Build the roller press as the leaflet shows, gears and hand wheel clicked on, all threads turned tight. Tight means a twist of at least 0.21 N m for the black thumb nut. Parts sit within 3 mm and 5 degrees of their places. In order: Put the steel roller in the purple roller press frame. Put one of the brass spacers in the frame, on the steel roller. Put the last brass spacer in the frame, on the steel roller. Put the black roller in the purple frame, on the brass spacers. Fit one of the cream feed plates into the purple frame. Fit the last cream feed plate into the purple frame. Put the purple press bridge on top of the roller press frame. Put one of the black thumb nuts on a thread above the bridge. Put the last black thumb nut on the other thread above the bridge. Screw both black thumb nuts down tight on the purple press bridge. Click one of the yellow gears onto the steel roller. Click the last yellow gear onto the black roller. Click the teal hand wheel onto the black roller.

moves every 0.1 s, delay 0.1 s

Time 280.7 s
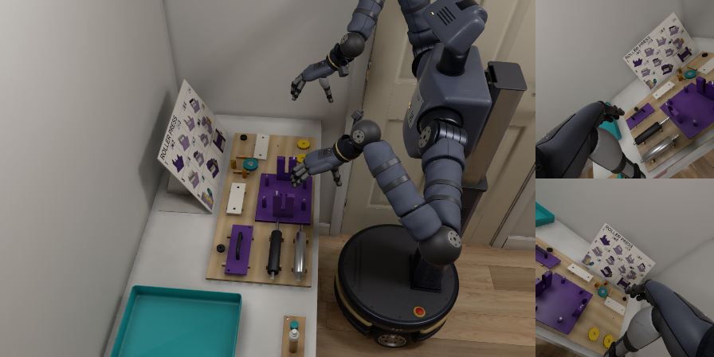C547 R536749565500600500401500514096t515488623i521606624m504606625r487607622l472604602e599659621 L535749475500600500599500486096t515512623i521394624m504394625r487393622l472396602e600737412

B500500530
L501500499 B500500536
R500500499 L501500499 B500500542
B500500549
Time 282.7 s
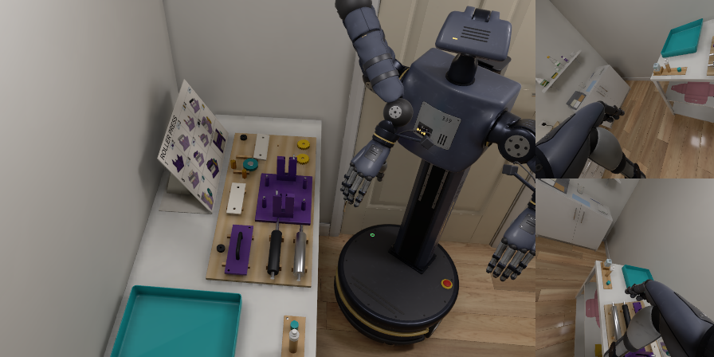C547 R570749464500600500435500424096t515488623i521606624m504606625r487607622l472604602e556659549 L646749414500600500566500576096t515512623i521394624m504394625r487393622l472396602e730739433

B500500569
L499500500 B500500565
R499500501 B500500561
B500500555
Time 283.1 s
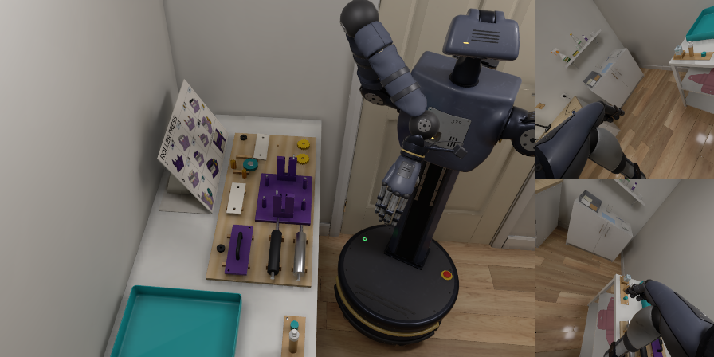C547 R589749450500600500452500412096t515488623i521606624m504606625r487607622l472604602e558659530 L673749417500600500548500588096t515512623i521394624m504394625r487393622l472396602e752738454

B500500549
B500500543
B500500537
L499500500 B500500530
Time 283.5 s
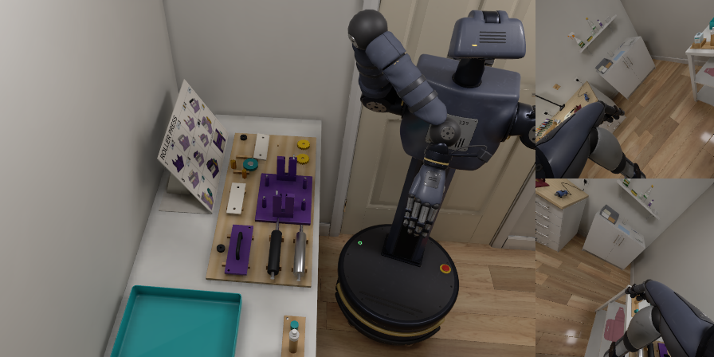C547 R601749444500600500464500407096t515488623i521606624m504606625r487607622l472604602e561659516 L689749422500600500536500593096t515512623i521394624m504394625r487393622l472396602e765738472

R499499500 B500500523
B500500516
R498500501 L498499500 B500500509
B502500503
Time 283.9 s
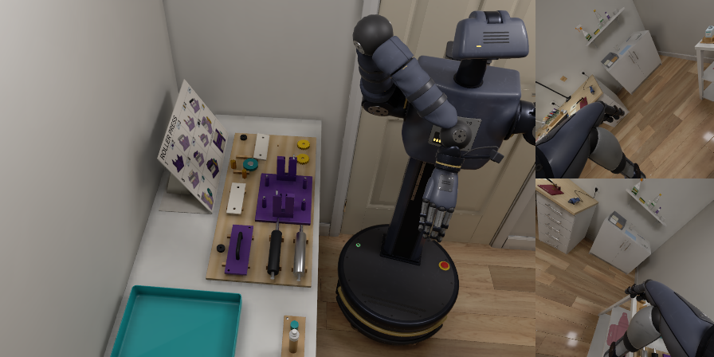C547 R609749441500600500471500404096t515488623i521606624m504606625r487607622l472604602e563659510 L699749425500600500529500596096t515512623i521394624m504394625r487393622l472396602e770738481

B509500500
B520500499
B531500499
B541500499
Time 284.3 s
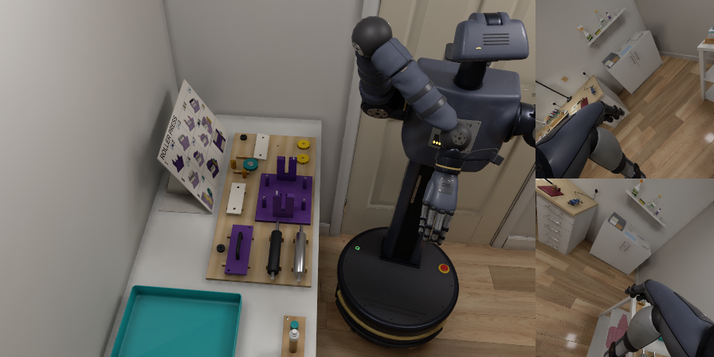C547 R608748436500600499471499404096t515488623i521606624m504606625r487607622l472604602e562659506 L697748421500600499529501596096t515512623i521394624m504394625r487393622l472396602e769736478

B549500500
L499501498 B556500500
B561500500
B564500500
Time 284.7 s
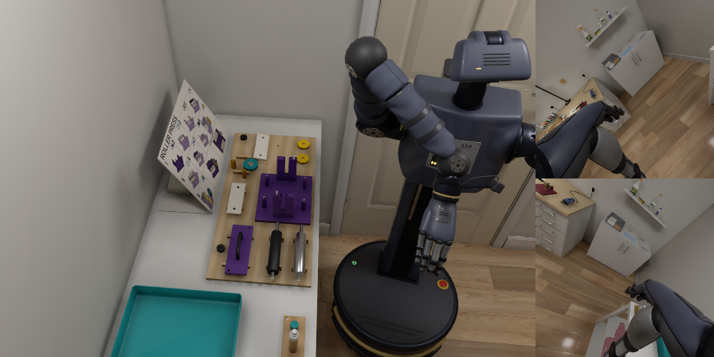C547 R602749417500600500471500404096t515488623i521606624m504606625r487607622l472604602e556659486 L692749402500600500529500596096t515512623i521394624m504394625r487393622l472396602e763736458

B565500500
B565500500
R500500500 B563500501
B558500501
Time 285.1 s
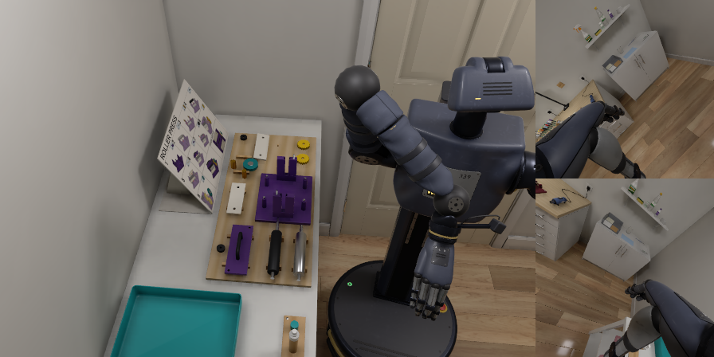C547 R593749386500600500471500404096t515488623i521606624m504606625r487607622l472604602e548659458 L682749371500600500529500596096t515512623i521394624m504394625r487393622l472396602e755736430

B551500500
B543500500
B535500500
B525500500
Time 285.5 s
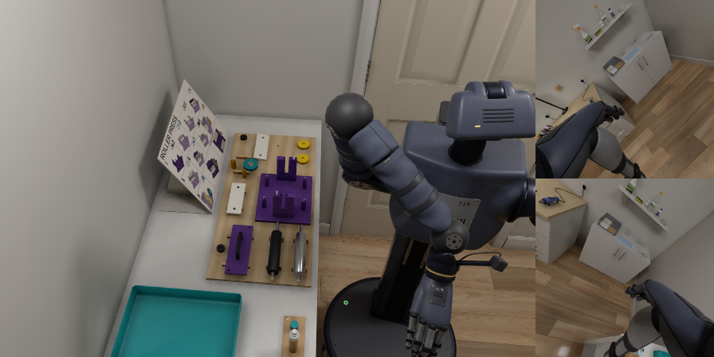C547 R587749365500600500471500404096t515488623i521606624m504606625r487607622l472604602e541659436 L676749350500600500529500596096t515512623i521394624m504394625r487393622l472396602e748736409

B513500500
B503500499
B500500494
B500500487
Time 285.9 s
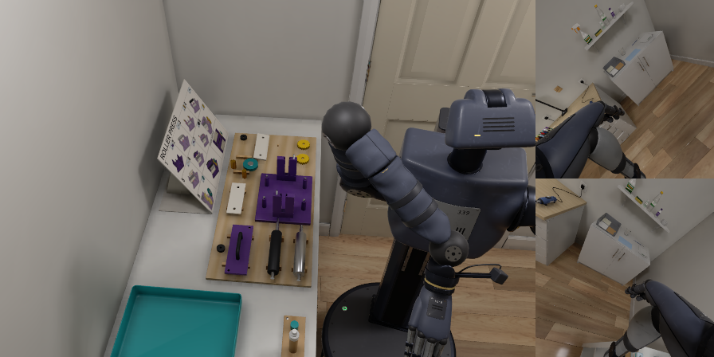C547 R585749360500600500471500404096t515488623i521606624m504606625r487607622l472604602e539659429 L674749345500600500529500596096t515512623i521394624m504394625r487393622l472396602e746736402

B500500479
B500500472
B500500466
L499500501 B500500460
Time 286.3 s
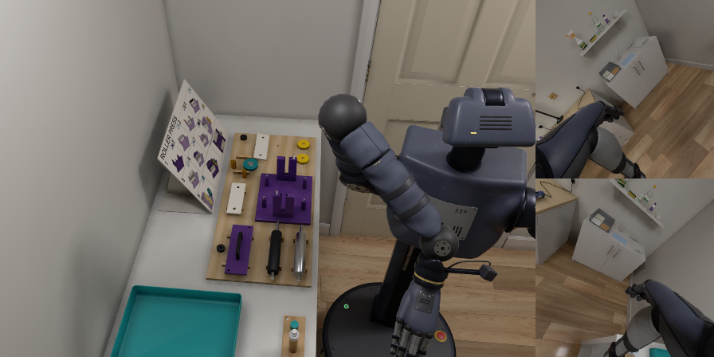C547 R578749363500600500465500406096t515488623i521606624m504606625r487607622l472604602e537659434 L666749341500600500535500594096t515512623i521394624m504394625r487393622l472396602e742736395

R499499502 B500500454
L499499501 B500500448
B500500442
B500500437
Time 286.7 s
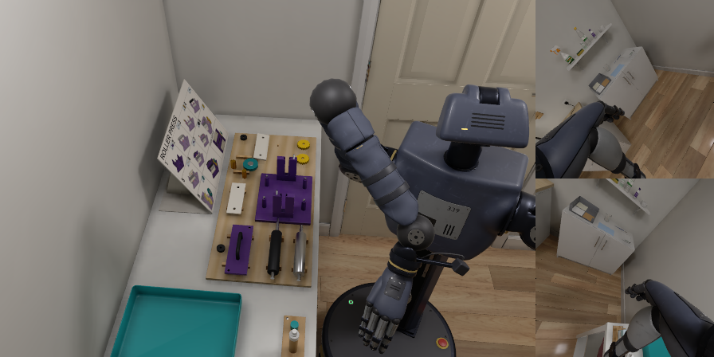C547 R563749371500600500451500413096t515488623i521606624m504606625r487607622l472604602e534659446 L647749337500600500549500587096t515512623i521394624m504394625r487393622l472396602e732736379

L499500500 B500500433
B500500429
B500500426
R500500501 B500500423
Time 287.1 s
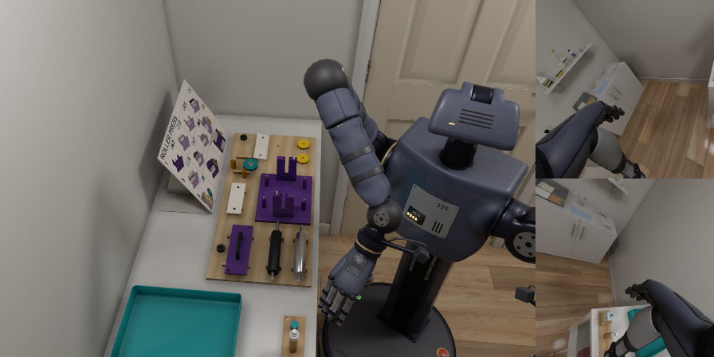C547 R547749383500600500436500423096t515488623i521606624m504606625r487607622l472604602e532659464 L623749334500600500564500577096t515512623i521394624m504394625r487393622l472396602e712735358

B500500421
B500500418
B500500417
B500500417
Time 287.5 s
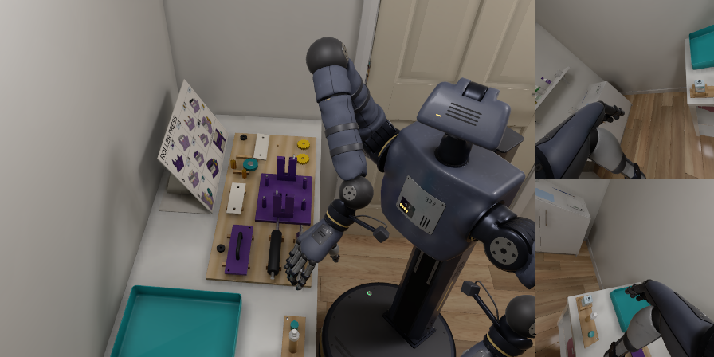C547 R527749406500600500418500443096t515488623i521606624m504606625r487607622l472604602e534659486 L587749338500600500582500557096t515512623i521394624m504394625r487393622l472396602e684735339

B500500417
B500500418
B500500419
B500500421
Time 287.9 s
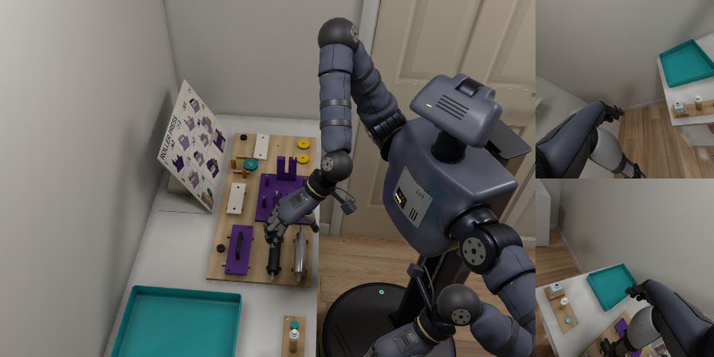C547 R516749432500600500406500466096t515488623i521606624m504606625r487607622l472604602e542659507 L556749351500600500594500534096t515512623i521394624m504394625r487393622l472396602e650735327

B500500424
B500500427
B500500431
B500500435
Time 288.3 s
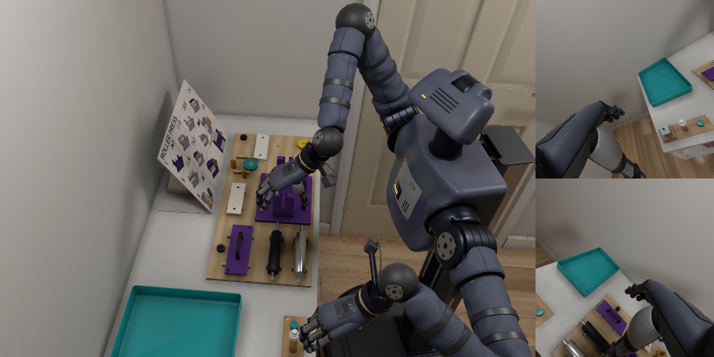C547 R511749454500600500401500486096t515488623i521606624m504606625r487607622l472604602e555659524 L534749366500600500599500514096t515512623i521394624m504394625r487393622l472396602e617735324

B500500440
B500500445
B500500451
B500500456
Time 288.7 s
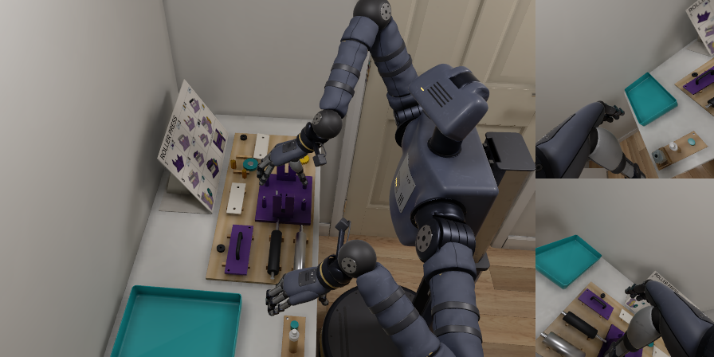C547 R511749477500600500400500507096t515488623i521606624m504606625r487607622l472604602e567659536 L516749386500600500600500493096t515512623i521394624m504394625r487393622l472396602e590735328

B500500462
L501500499 B500500469
B500500477
R500500499 B500500484
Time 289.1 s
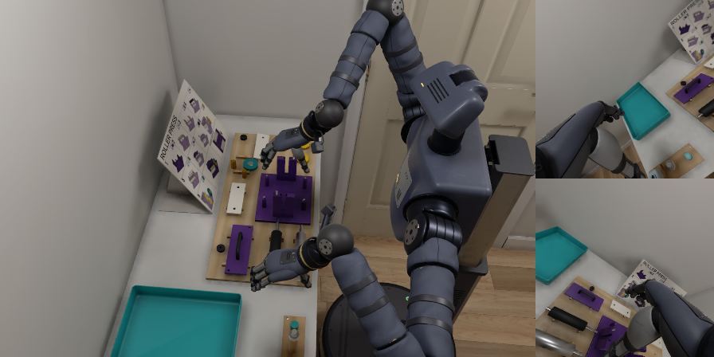C547 R513749488500600500401500517096t515488623i521606624m504606625r487607622l472604602e576659542 L509749397500600500599500483096t515512623i521394624m504394625r487393622l472396602e574736332

R500500498 L500500499 B500500490
hold
hold
hold
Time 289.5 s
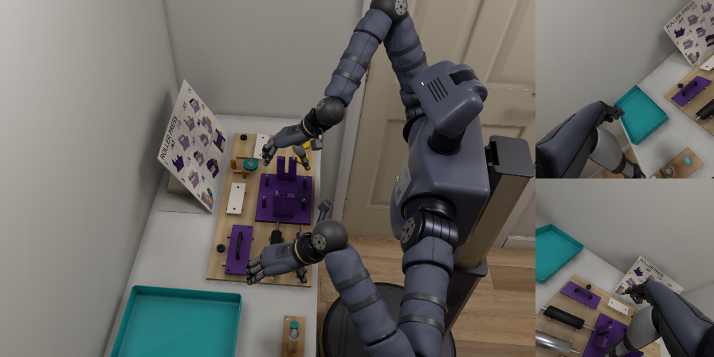C547 R514749491500600500402500520096t515488623i521606624m504606625r487607622l472604602e578659543 L507749401500600500598500480096t515512623i521394624m504394625r487393622l472396602e569736334

hold
Lr500504501
Li501500500m501500500r500524499l501512505
Li502500500m502500500r501557481l505543504
Li502500500r502559455l507562480
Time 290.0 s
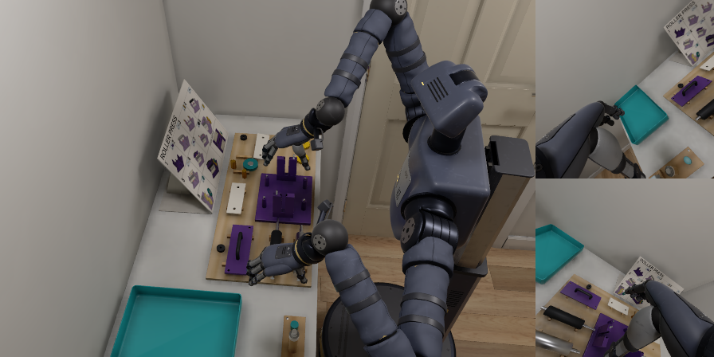C547 R514749491500600500402500520096t515488623i521606624m504606625r487607622l472604602e578659543 L507749400500600500598500480096t515512623i522395624m505394625r487411622l473404606e569736334

Lr502536452l505548456
Lr501510469l502520458
L500500501l500502477
Ll501500495
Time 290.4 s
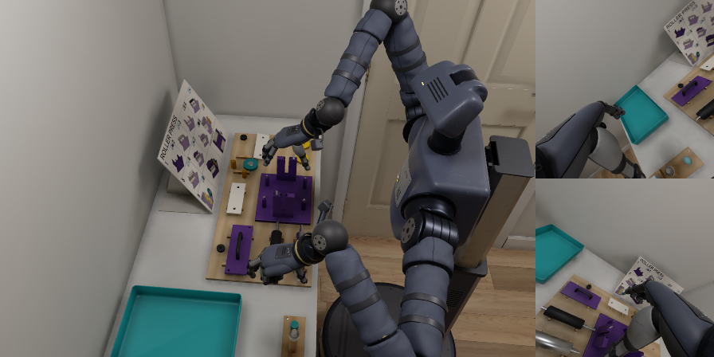C547 R514749491500600500402500520096t515488623i521606624m504606625r487607622l472604602e578659543 L507749400500600500598500480096t515512623i523394624m506394625r489460571l478462565e569736334

Lr501500498l501500498
L499501500r501500498l501500498
L497505500501499499500r500500498e498505501
R500500501 L494509502502497499500r500500498l500499499e493513503
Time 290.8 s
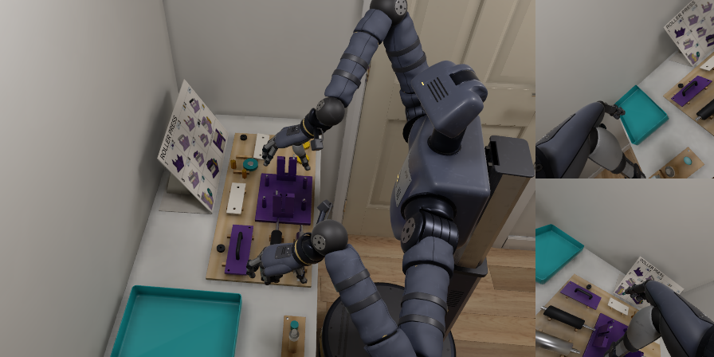C547 R514749491500600500402500520096t515488623i521606624m504606625r487607622l472604602e578659543 L506750401500600500598500480096t515512623i523394624m506394625r490461569l479462561e569736334

L492513504503496499500r500500498e491516505
L490517507503496498500e487521507
L488520510503496497500r500499499e483524510
L486521516503497498500e479525514
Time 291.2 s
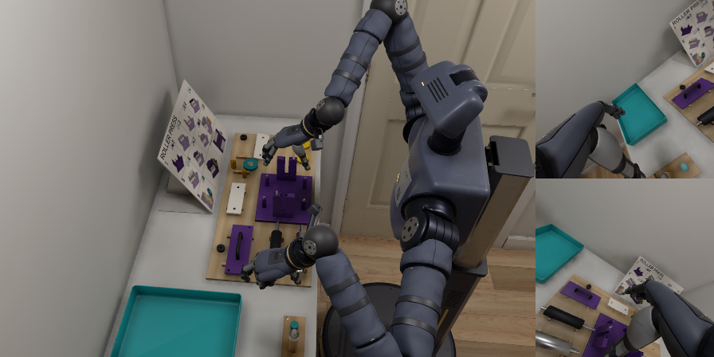C547 R514749491500600500402500520096t515488623i521606624m504606625r487607622l472604602e578659543 L502756403503600505599498486096t515512623i523394624m506394625r490461567l479461560e565743336

L486521521502498498500e476524517
L487521527501498499500e473522520
L487519531500499500500e471519523
L488516534499500500500e470514524
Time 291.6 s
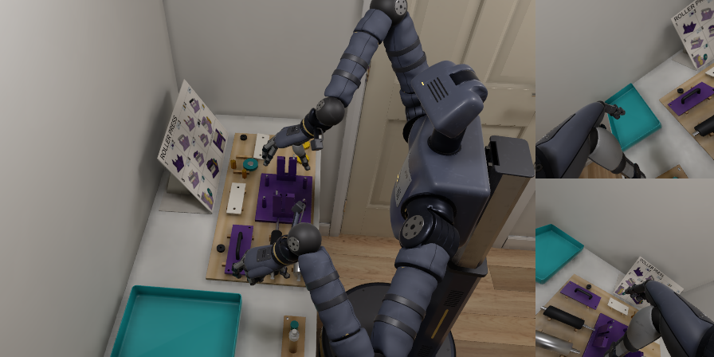C547 R514749491500600500402500520096t515488623i521606624m504606625r487607622l472604602e578659543 L496766413505600508599495489096t515512623i523394624m506394625r490460566l479461560e555753343

L490513535498501501500e471509524
L492510534497502502500e473506524
L494507531497502503500e476503522
L496505527497502503500e480500519
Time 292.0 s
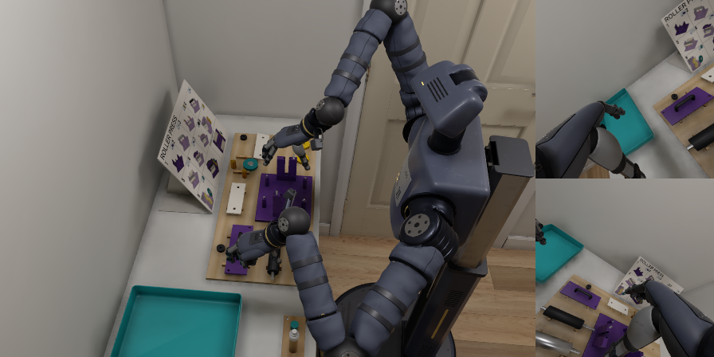C547 R514749491500600500402500520096t515488623i521606624m504606625r487607622l472604602e578659543 L492771428504600504599496487096t515512623i523394624m506394625r490460566l479461560e542758354

L497503521497502503500e485499515
L498502515e490500510
L500501508499501501500e494500507
Le498500502
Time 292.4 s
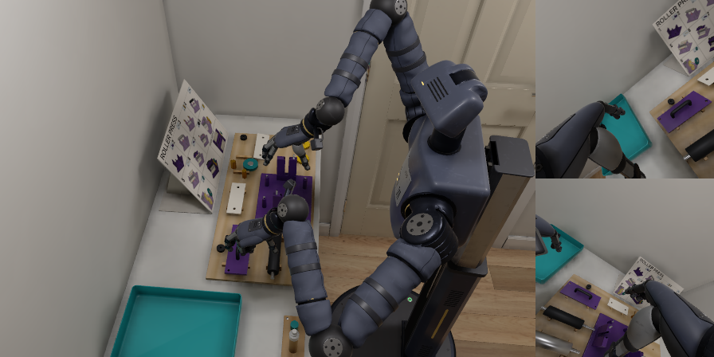C547 R514749491500600500402500520096t515488623i521606624m504606625r487607622l472604602e578659543 L490772436501600500599499485096t515512623i523394624m506394625r490460566l479461560e534758361

hold
hold
R501500502 L501501501t500499500i500502501m500501500
R501503512e496508518 L505505505t500491501i500512501m500509500
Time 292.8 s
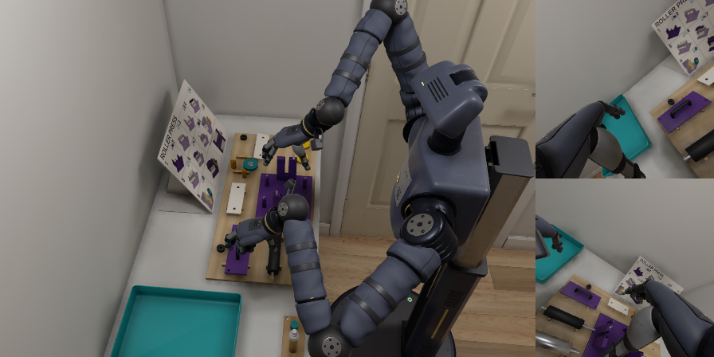C547 R514749491500600500402500520096t515488623i521606624m504606625r487607622l472604602e578659543 L490772436500600500599500485096t515512623i523394624m506394625r490460566l479461560e534758362

R502508525e492518538 L511511511500499500500t500488501i500514501m500512500
R502513541500499500500e493531559 L517519518t500486501i501511500m500512500
R503516553500498500500e500543571 L523525524500499500500t500489500i501510500m500512500
R504518559500497500500e512545570 L527528527500498500500t500488500i500510500m500512500
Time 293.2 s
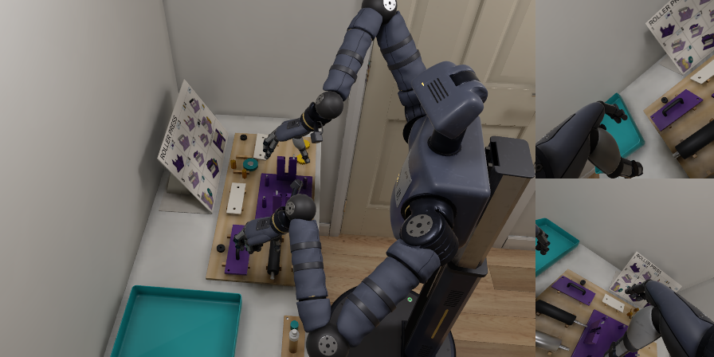C547 R514753504500600500402500519096t515488623i521606624m504606625r487607622l472604602e576667559 L496779442500600500599500486074t515498625i524409626m506407625r490460566l479461560e533761364

R504519559500497500500e520552566 L528529527t500494500i500502500m500503500r500500499l500500499
R505519557500498500500e527558561 L529530525500498500500t501475497i499511499m500511498r500500497l500500498
R504519558500498500500e536559552 L528531525500498500500t500497500i500502500m500502500r500500499l500500499
R504518559500497500500e542557542 L527531526500498500500t501477496i499514499m500514498r500500499l500500499
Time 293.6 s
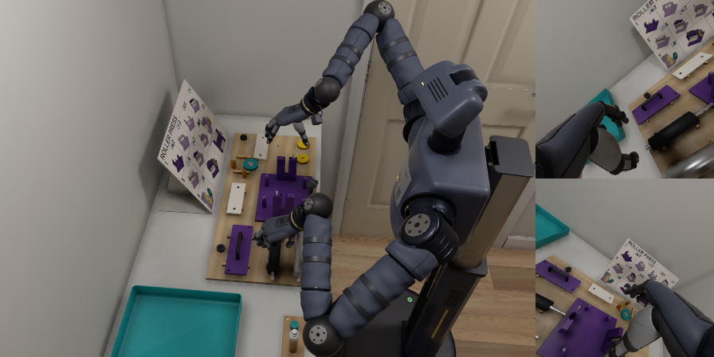C547 R516761530500600500401500515096t515488623i521606624m504606625r487607622l472604602e584690588 L508792454500600500599500489044t515480624i523421625m506419624r490460565l479461559e532771373

R504518559500497500500e544554532 L527532526t500509501i500497500m500499501r500500502l500500501
R504518559500498500500e544547522 L527533525500499500500
R504518558501498500500e542538514 L525533522500499500500
R504518557501498500500 L518529517
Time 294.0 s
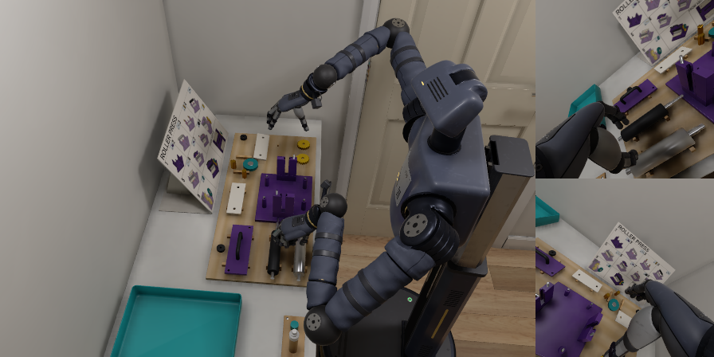C547 R517770556500600499401500511096t515488623i521606624m504606625r487607622l472604602e603713603 L520806465500600500600500491049t515484624i523420625m506420625r490460566l478461559e534782385

R504517555500498500500 L512524511
R503514546 L507517506
R502510533 L502511502501499500500
R501505517 L501506500
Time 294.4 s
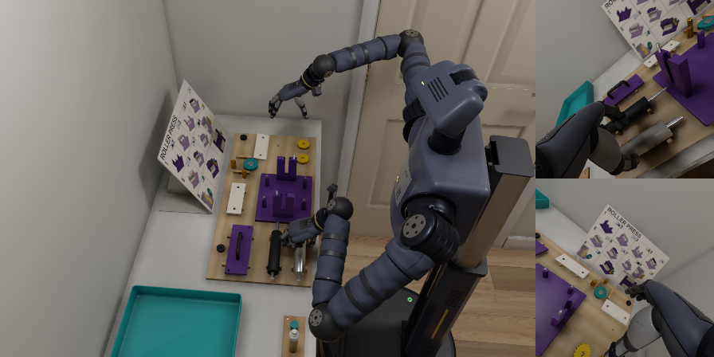C547 R519777579500600499400500509096t515488623i521606624m504606625r487607622l472604602e617725606 L525816470500600500600500491053t515487625i523419625m506419625r490460566l478461559e537788390

L500503499500500500500
hold
hold
R500500500 L500500500
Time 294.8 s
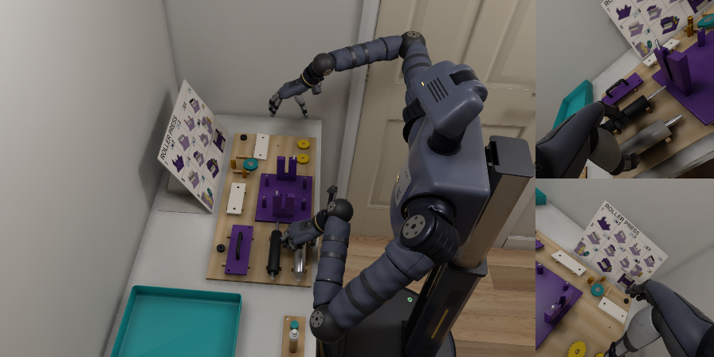C547 R519777581500600500400500509096t515488623i521606624m504606625r487607622l472604602e619726606 L525817470500600500600500492053t515487625i523419625m506419625r490460566l478461559e538788390

hold
L500502500
L500509498
L501516497
L501519498
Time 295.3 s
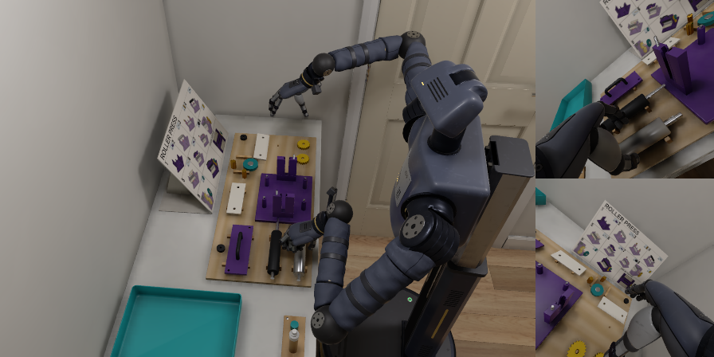C547 R519778581500600500400500509096t515488623i521606624m504606625r487607622l472604602e619726606 L525820469500600500600500492053t515487625i523419625m506419625r490460566l478461559e539789389

L500519499t500495500i500504500m500504500
L500515499t500494500i500505500m500505500e502500496
L500511500i500505500m500505500
L500506500t500496500i500505500m500505500
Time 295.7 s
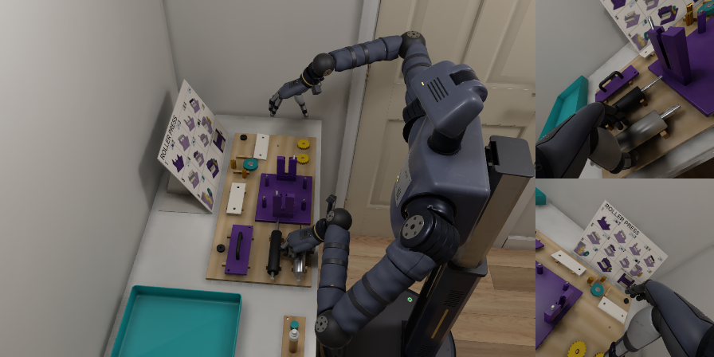C547 R519778581500600500400500509096t515488623i521606624m504606625r487607622l472604602e619726606 L525827469500600500600500492044t515483625i523423625m506423625r490460566l478461559e541790387

Lt500496500i500505500m500505500
Lt500496500i500505500m500505500
Lt500496500i500505500m500505500
Lt499500500i500505500m500505500
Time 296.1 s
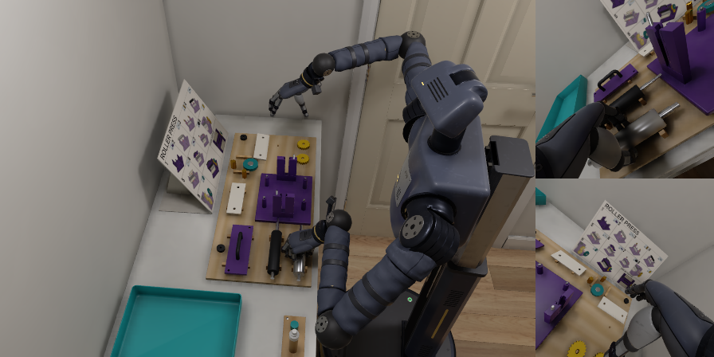C547 R519777581500600500400500509096t515488623i521606624m504606625r487607622l472604602e619726606 L525828469500600500600500492036t515479625i523428625m506429625r490460566l478461559e542790386

Li500505500m501505500
Li500505500m501500500
Lt501485497i500504499m500505498r500500499l501500499
L500498500t503471492i499509497m499510496r500500497l501500497
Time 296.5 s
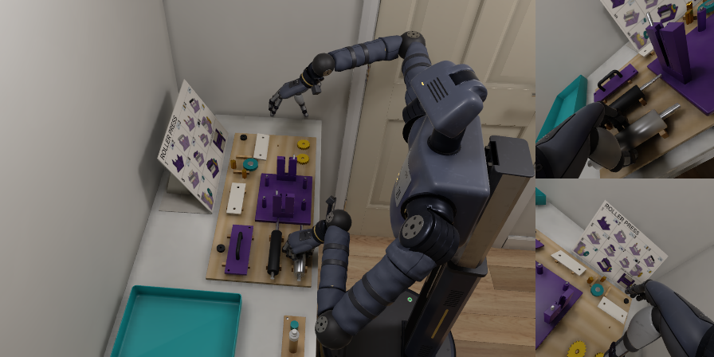C547 R519778581500600500400500509096t515488623i521606624m504606625r487607622l472604602e619726606 L525828469500600500600500492032t515480625i523434626m507432626r490460566l478461559e542790386

L500490500t504462486i498515495m499516493
L500479500t503465487m499517493r500500497l501500497
L498468501t503465487i498518494m499518492r500500497
L495459503r500500497l500500498
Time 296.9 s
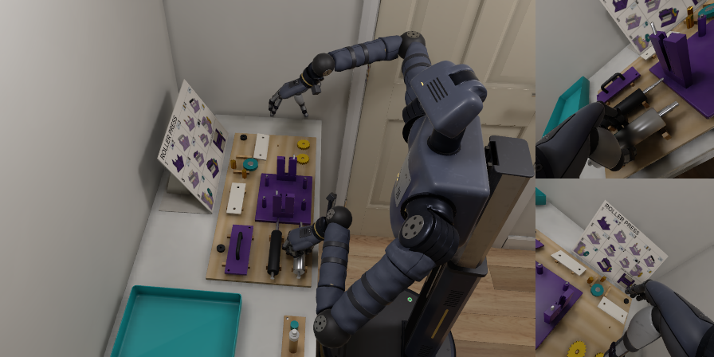C547 R519778581500600500400500509096t515488623i521606624m504606625r487607622l472604602e619726606 L525824469500600500600500492028t515476624i523433625m506432625r490460563l479461556e541790387

L486452509r500500497l500500498e478486519
L475450515e473481525
L466454523r500500497l500499498e473479530
L461462530e475479533
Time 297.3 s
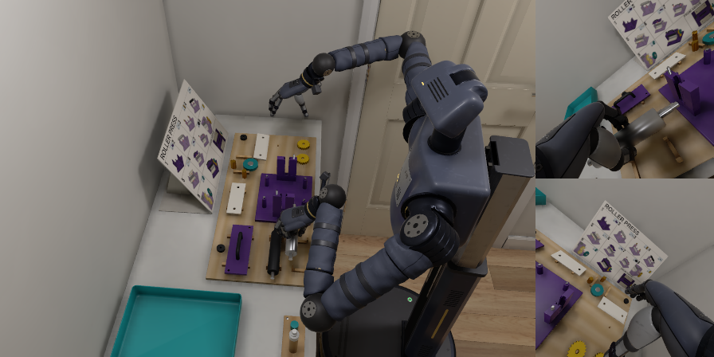C547 R519777581500600500400500509096t515488623i521606624m504606625r487607622l472604602e619726606 L519805472500600500600500492028t515476624i524433625m506433625r491460560l479461554e532784395

L460470537e479480537
L461476542r499499499l500499499e481478537
L465482548e478465537
L471487553501500501500e477453538
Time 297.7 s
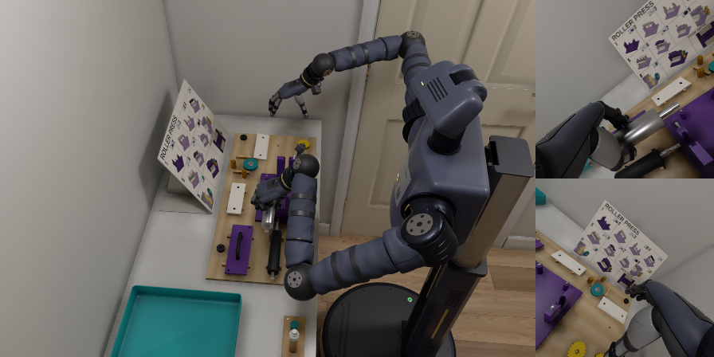C547 R519778581500600500400500509096t515488623i521606624m504606625r487607622l472604602e619726606 L499791490501600500600499492028t515476624i524433625m506433625r490460557l479459552e522774411

L482491557r500499499l500499499e486459544
L494494559e500477552
L514498557e506481551
L531502551r500498499e506473545
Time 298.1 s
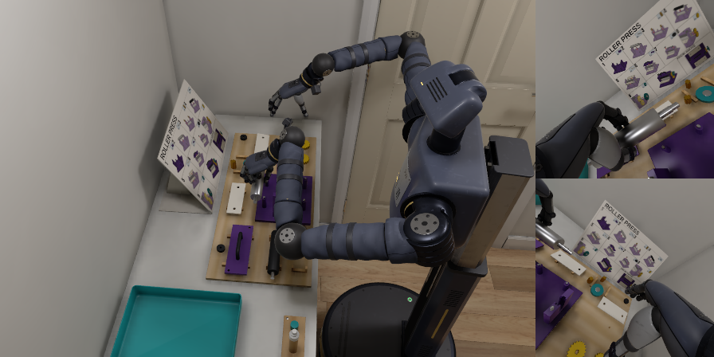C547 R518778581500600500400500509096t515488623i521606624m504606625r487607622l472604602e619726606 L492788512500600500600500492028t515476624i524433625m506433625r490459557l478458551e517759431

L541507538e505472535
L543511524e505479524
L533512510e505491516
L520510503e504501507
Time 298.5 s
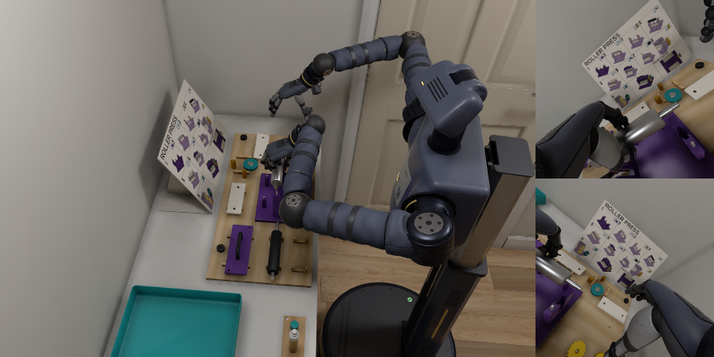C547 R519778581500600500400500509096t515488623i521606624m504606625r487607622l472604602e619726606 L510792531499600501600501491028t515476624i524433625m506433625r490457556l478458551e519748448

L509507500e502504502
R500500499 L504504500e501503500
Le500501499
hold
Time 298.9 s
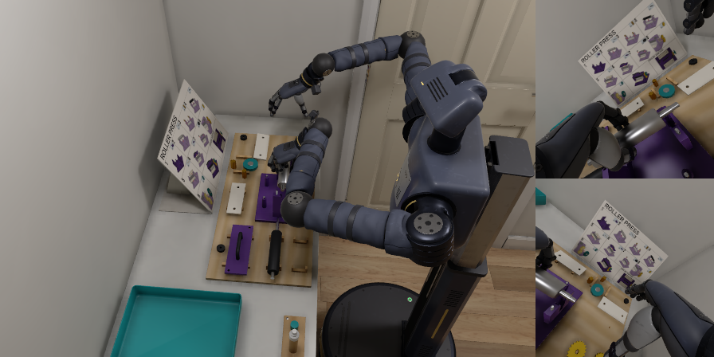C547 R519778581500600500400500509096t515488623i521606624m504606625r487607622l472604602e619726606 L514795531500600501600500492028t515476624i524433625m506433625r490457556l478458551e521749449

L500498499
hold
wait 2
L502501499501500500500
L503505498
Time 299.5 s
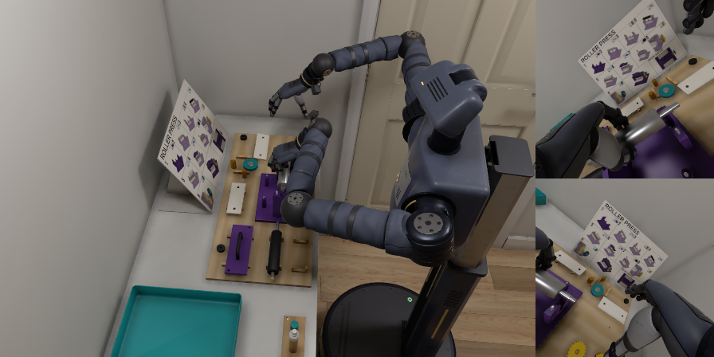C547 R519778581500600500400500509096t515488623i521606624m504606625r487607622l472604602e619726606 L514796531500600501600500492028t515476624i524433625m506433625r490457556l478458551e521749449

L502508498
L501509499
L500510500
L500509500
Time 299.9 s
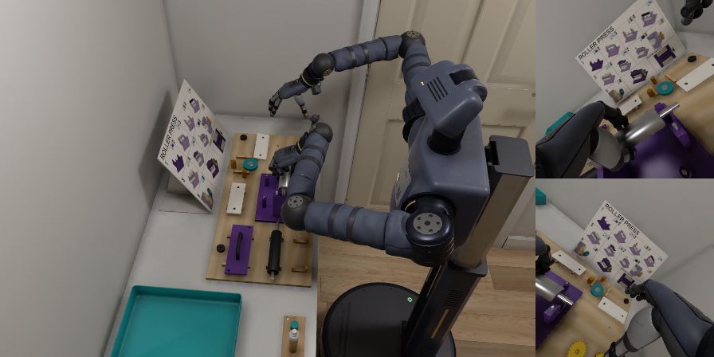C547 R519778581500600500400500509096t515488623i521606624m504606625r487607622l472604602e619726606 L514799531500600502600500492028t515476624i524433625m506433625r490457556l478458551e521752449

L501506500
L501502500
hold
hold
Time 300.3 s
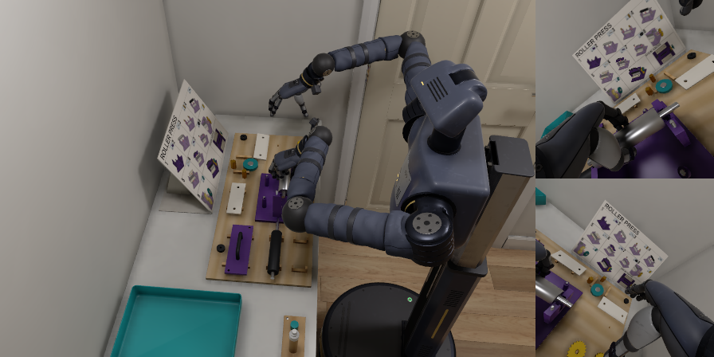C547 R519778581500600500400500509096t515488623i521606624m504606625r487607622l472604602e619726606 L514803531500600502600500492028t515476624i524433625m506433625r490457556l478458551e521754449

hold
hold
hold
L501498499t504465487i497519494m500518493
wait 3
L500507500
L500517500
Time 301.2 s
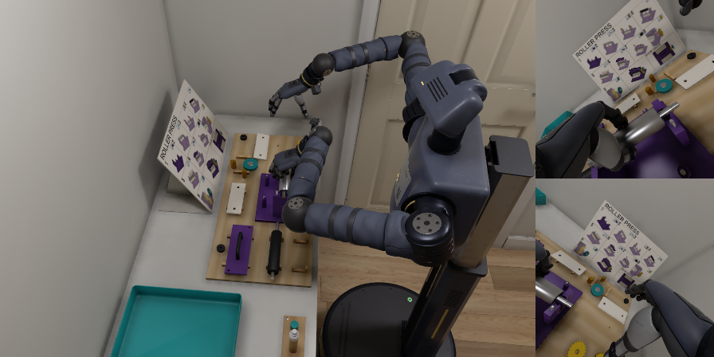C547 R519778581500600500400500509096t515488623i521606624m504606625r487607622l472604602e619726606 L515803531500600502600501492028t515476624i523433625m507433625r490457556l478458551e521754449

L501523499
L500525499
L500525500e508522498
L500523500e510525497
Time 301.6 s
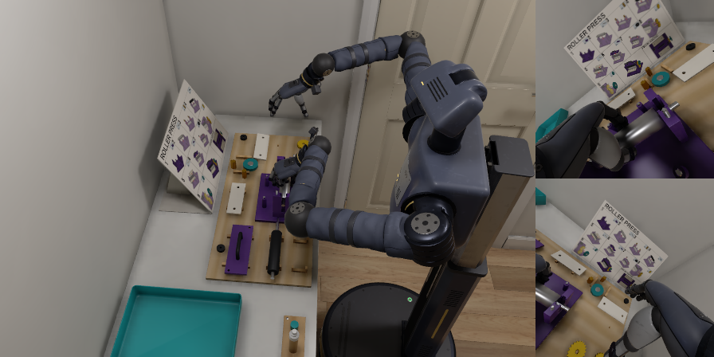C547 R519778581500600500400500509096t515488623i521606624m504606625r487607622l472604602e619726606 L514814531500600502600500492028t515476625i523433625m507433625r490457556l478458551e523759448

L500518499e509520497
L500513499t502472491i499514496m499513495e506513498
L501506499t501490498i500505499m500505499e503507499
L501501500t500501500i500499500m500499500
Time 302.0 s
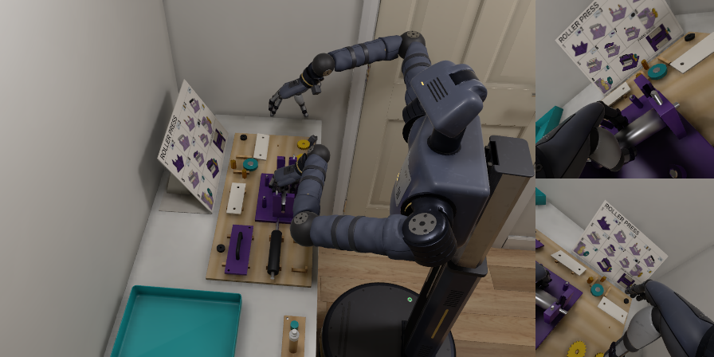C547 R519778581500600500400500509096t515488623i521606624m504606625r487607622l472604602e619726606 L514822531500600502600500492028t515477625i523433626m507433625r490457556l478458551e527768448

Lt500502500i499498500m500498500
Lt500503500i499497500m500497500
Lt500503500i500496500m500496500
Lt500507500i500491500m500492500r500502504l501502502
